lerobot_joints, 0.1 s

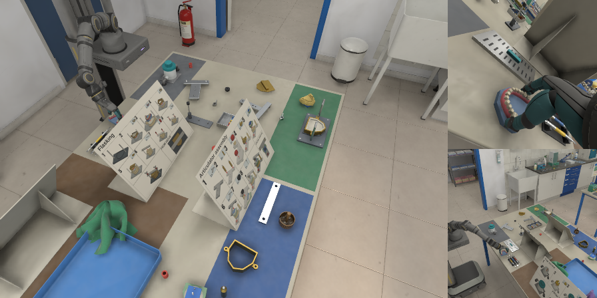R joints 64 59 7 58 33 44 -74, 428 -469 25, 0 -1 -100, 99 -15 0, 61, tips 13 6 105, 18 81 107, 3 78 105. Torso joints 516. Base. Camera 1363 -1178 1032, -28 57 -77, 90 43 -1
{"j1.pos": 64.1, "j2.pos": 59.0, "j3.pos": 6.8, "j4.pos": 58.0, "j5.pos": 33.4, "j6.pos": 44.5, "j7.pos": -73.8, "grip.pos": 75, "thumb_x.pos": 13.2, "thumb_y.pos": 6.4, "thumb_z.pos": 105.0, "index_x.pos": 17.6, "index_y.pos": 80.9, "index_z.pos": 106.7, "middle_x.pos": 3.2, "middle_y.pos": 78.5, "middle_z.pos": 105.2, "t1.pos": 515.8, "forward.pos": 0.0, "left.pos": 0.0, "turn_left.pos": 0.0}

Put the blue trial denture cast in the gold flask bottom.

{"j1.pos": 64.0, "j2.pos": 58.2, "j3.pos": 6.6, "j4.pos": 57.9, "j5.pos": 33.1, "j6.pos": 45.3, "j7.pos": -73.1, "grip.pos": 55, "thumb_x.pos": 13.0, "thumb_y.pos": 18.9, "thumb_z.pos": 104.2, "index_x.pos": 17.6, "index_y.pos": 75.1, "index_z.pos": 107.5, "middle_x.pos": 3.3, "middle_y.pos": 67.2, "middle_z.pos": 104.2, "t1.pos": 515.8, "forward.pos": 0.0, "left.pos": -0.2, "turn_left.pos": 0.0}
